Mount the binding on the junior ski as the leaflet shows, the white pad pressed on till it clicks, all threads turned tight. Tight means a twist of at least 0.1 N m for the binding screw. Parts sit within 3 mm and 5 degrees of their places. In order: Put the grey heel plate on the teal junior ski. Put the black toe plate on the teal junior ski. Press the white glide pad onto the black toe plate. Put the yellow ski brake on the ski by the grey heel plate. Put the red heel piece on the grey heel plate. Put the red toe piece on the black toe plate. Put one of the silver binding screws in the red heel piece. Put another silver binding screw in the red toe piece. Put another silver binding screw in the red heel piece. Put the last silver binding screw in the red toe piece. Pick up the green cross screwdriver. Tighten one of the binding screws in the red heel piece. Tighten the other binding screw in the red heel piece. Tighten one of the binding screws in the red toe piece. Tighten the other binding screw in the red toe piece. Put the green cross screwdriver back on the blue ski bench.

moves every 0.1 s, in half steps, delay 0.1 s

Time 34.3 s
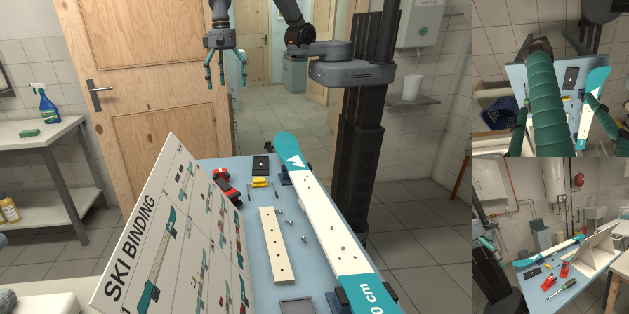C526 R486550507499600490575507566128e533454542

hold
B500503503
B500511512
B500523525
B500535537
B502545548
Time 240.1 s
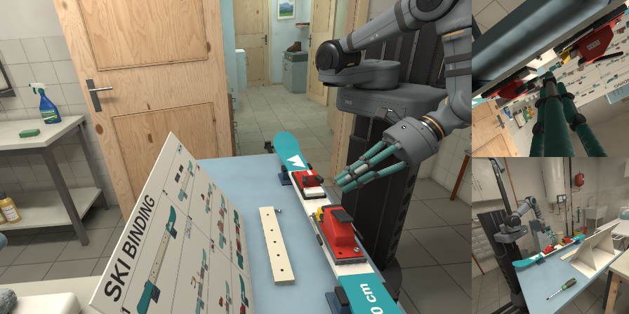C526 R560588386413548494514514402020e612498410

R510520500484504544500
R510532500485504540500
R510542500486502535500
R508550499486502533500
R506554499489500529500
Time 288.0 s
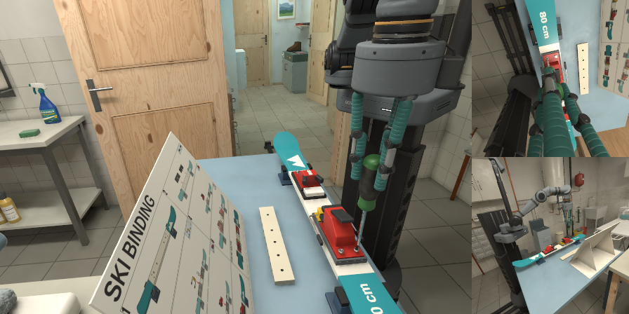C526 R553556344499600500413499452031e566487402

R499504502500612497500
R502506501500610500500e496518499
R500504500501610498500
R501504498501610498500
R500504500501610498500
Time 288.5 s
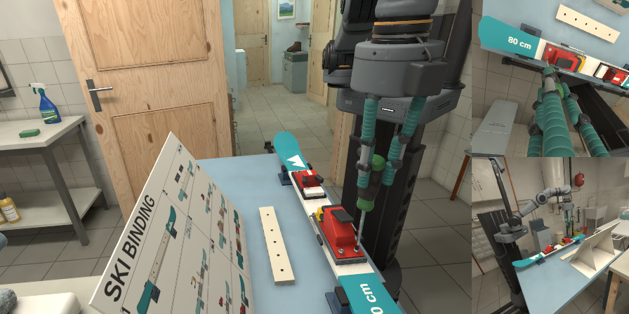C526 R552556344500600500413499550031e565491401

R502504501500610500500e496520502
R502504501498612499500
R500504500498612499500
R500504500501610498500
R501504498501610498500e495524496
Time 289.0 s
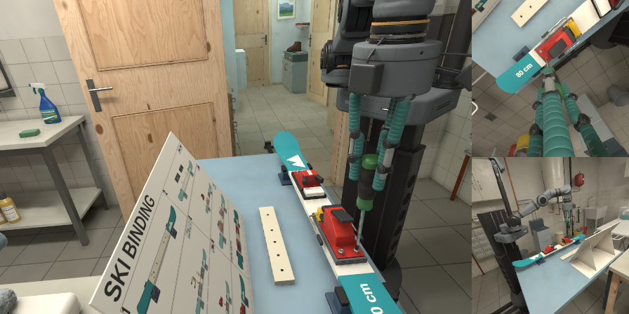C526 R552556345500600500498500600031e564495401

R503504500500610500500
R502504501500610500500
R502504501500610500500e495534493
R502504501500612500500e497524497
R503504500500612500500
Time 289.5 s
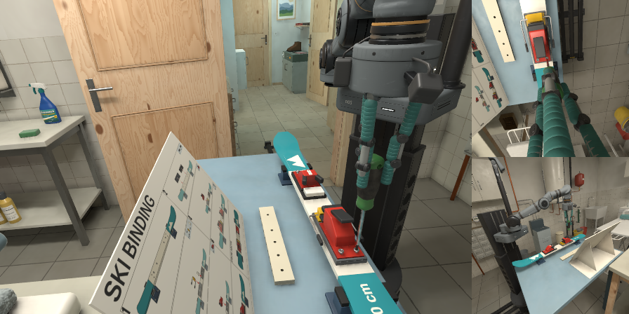C526 R552556345500600500584500554031e563501400

R503504500500610500500e500502503
R501504498500610500500
R501504498501604498500e498502499
R501504498501566498500
hold
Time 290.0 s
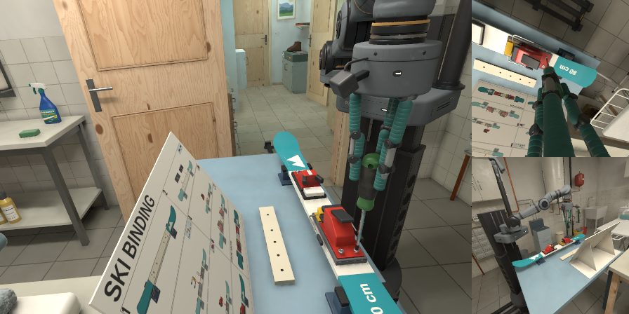C526 R552556345500600500591500458031e563502399

hold
hold
R500500500
R498496499501492498500
R498494499500452497500
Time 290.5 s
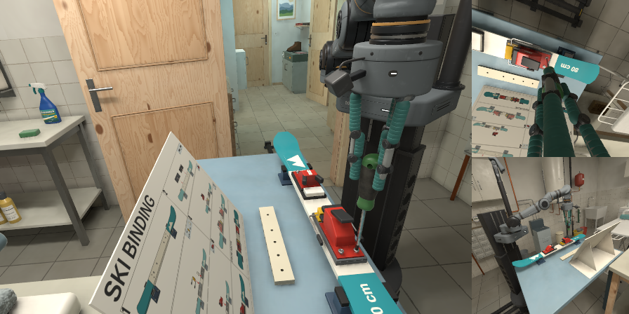C526 R552556345500600501591500458031e563502399

R500496500498410499500
R500498500497390500500
R500498500498388499500
R498498499498386499500
R498500499498386499500e501482506
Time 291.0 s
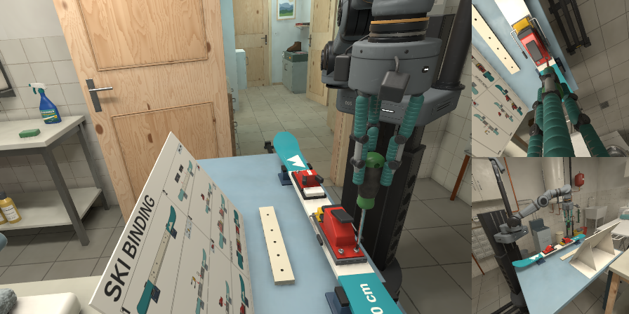C526 R552556345501600501591499542031e563496400

R500498500498386499500
R500498500498388499500
R498500499498388499500
R500500497500386500500e504490501
R501500498500386500500
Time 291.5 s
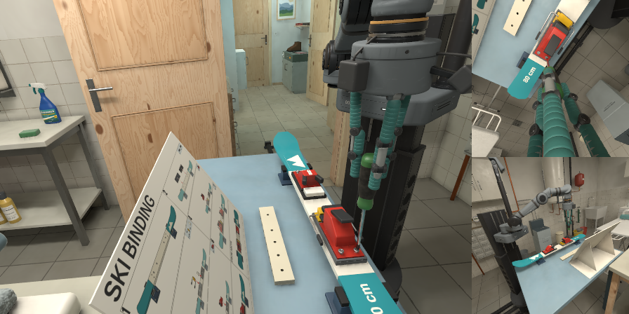C526 R552556345501600500507500600031e564491401

R501498498500386500500
R500498500498386499500
R500500500498386499500
R500500500498386499500e500496503
R503500500500386500500
